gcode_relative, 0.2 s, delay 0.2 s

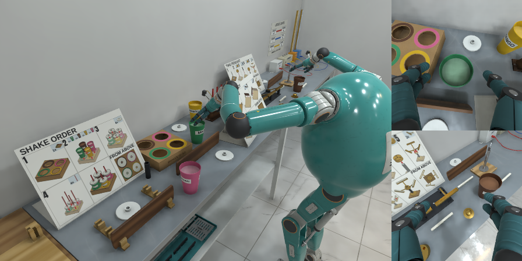R 552 -534 215, 73 -24 -64, -38 -92 -8, 102, tips 0 -60 146, 12 59 147, -12 59 147. L 511 406 150, 61 22 -76, 34 -94 1, 102, tips 0 60 146, 12 -59 147, -12 -59 147. Base. Camera -397 1184 722, 68 -56 -48, -64 -77 0

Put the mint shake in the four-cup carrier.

T1 G91 G1 X13.0 Y-34.5 Z-20.9 A-1.2 B1.2 C-5.4 S102.3
T2 G91 G1 X0.0 Y0.0 Z0.0 A0.0 B0.0 C0.0 S101.9
